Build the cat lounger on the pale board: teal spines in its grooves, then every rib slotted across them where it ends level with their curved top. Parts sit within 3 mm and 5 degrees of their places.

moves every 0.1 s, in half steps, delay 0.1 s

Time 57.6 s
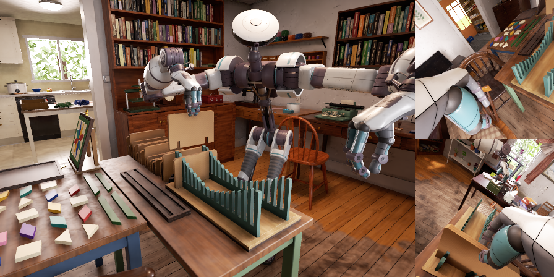C515 R482539508500600500560500420008t519545654i530573655m505572654e414526619 L588551379500600500597500523018t519460653i530422655m506422655e666511479

R500522500503490501500
R500526500
R499522498
R500524500
R501528502
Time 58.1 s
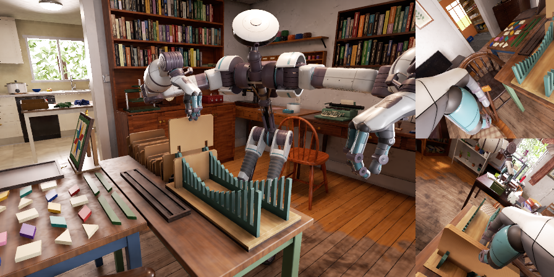C515 R482544508500600501563501423008t519545654i530573655m505572654e414528619 L588551379500600500597500523018t519460653i530422655m506422655e666511479

R500540500
R500552500
R500566500
R500568500500498500500e504528513
R500570500e503528516
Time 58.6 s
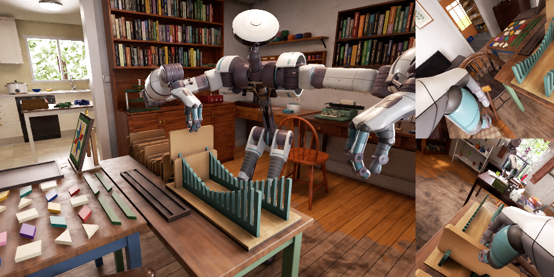C515 R482559508500600501564501423008t519545654i530573655m505572654e416536623 L588551379500600500597500523018t519460653i530422655m506422655e666511479

R500566500e504526513
R500554500
R500540500
R501534502
R500530500
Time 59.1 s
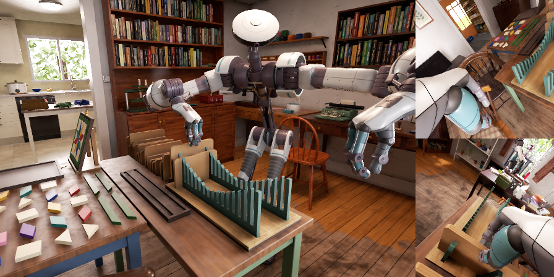C515 R482572508500600501564501423008t520545654i530573655m505572654e417541625 L588551379500600500597500523018t519460653i530422655m506422655e666511479

R500528500
R500526500
R500518500
hold
hold
